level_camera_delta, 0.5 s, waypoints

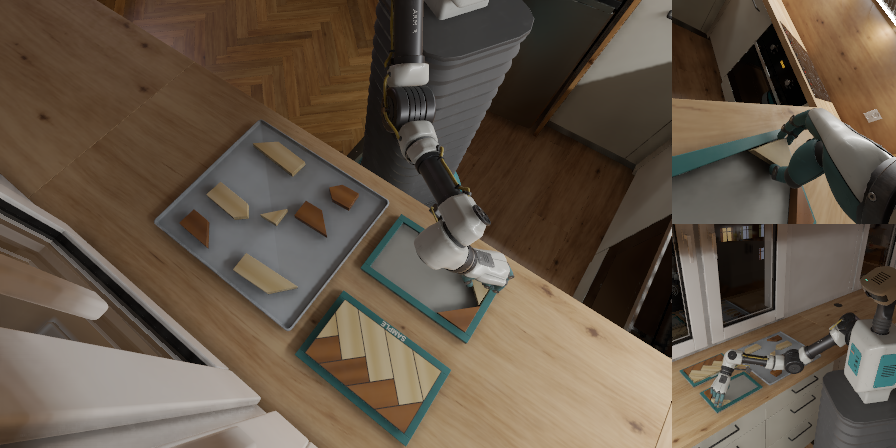R 322 823 227, 19 96 -22, 98 -18 8, 39, tips 15 18 124, 24 73 125, 6 71 125, -11 43 56, -22 42 51. Base. Camera 851, -1 91 41, 100 1 0

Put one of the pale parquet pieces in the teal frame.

R504498499500500500512t500492500i500509500m500509500r500500501l501499500 B500500500
